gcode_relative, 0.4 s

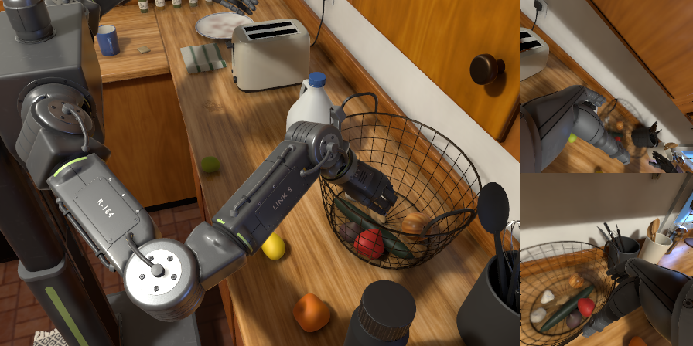R 584 -324 286, 28 48 -83, 72 -67 -14, 81, tips 13 -11 103, 18 89 104, 3 90 106, -11 90 103, -23 88 86. L 461 128 476, 35 -91 -23, -79 -42 44, 81, tips 13 10 103, 18 -89 104, 3 -89 105, -11 -90 102, -24 -88 86. Camera 237 -824 873, 20 69 -69, 96 -28 -1

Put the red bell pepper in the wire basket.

M2
